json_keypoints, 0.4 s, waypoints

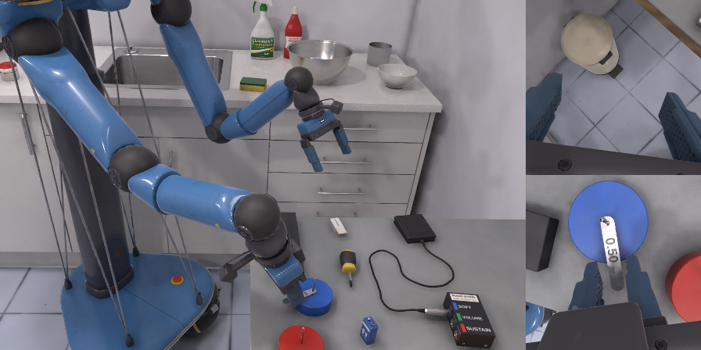R 741 -215 898, 17 32 -93, 87 -48 0, 26. L 612 227 946, 52 1 -85, -34 -92 -22, 94. Camera 1013 -788 1545, -44 73 -52, 84 54 4
{"right": {"points": [720.0, -254.1, 1009.4, 720.8, -204.3, 897.8, 760.7, -226.5, 897.6]}, "left": {"points": [548.8, 225.6, 1048.5, 592.4, 174.3, 934.0, 630.9, 278.8, 958.6]}}

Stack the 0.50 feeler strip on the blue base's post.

{"right": {"points": [708.1, -251.1, 1069.5, 712.4, -204.2, 956.8, 752.2, -226.7, 958.2]}, "left": {"points": [548.9, 225.6, 1048.5, 592.5, 174.3, 934.0, 631.0, 278.8, 958.6]}}
